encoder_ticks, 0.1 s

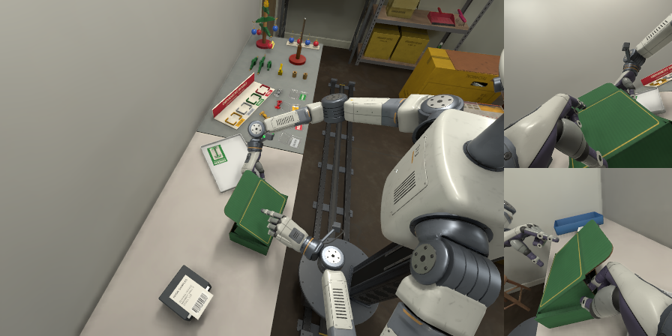R joints 59 24 -74 62 120 -69 -29, 518 -21 100, -64 28 -72, 43 90 -3, 0, tips 15 39 124, 17 52 125, 7 45 63, -10 42 56, -22 42 51. L joints 9 55 -67 133 124 56 -77, 416 120 137, 65 -29 -71, -72 6 -69, 69, tips 15 10 124, 15 -104 124, 7 -43 74, -10 -40 66, -21 -39 60. Torso joints 740. Base. Camera 372 459 909, 21 -55 -81, -92 -39 2
2721,2324,1201,2756,3411,1269,1720,0,15,39,124,17,52,125,7,45,63,-10,42,56,-22,42,51,2156,2677,1283,3559,3456,2681,1166,69,15,10,124,15,-104,124,7,-43,74,-10,-40,66,-21,-39,60,740,0,0,2048

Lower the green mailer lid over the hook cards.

2720,2323,1201,2757,3410,1272,1721,0,22,53,119,19,41,121,7,45,63,-10,42,57,-22,42,51,2117,2548,1252,3490,3341,2776,1122,69,15,10,124,16,-104,124,7,-43,73,-10,-40,66,-21,-39,60,740,0,0,2048
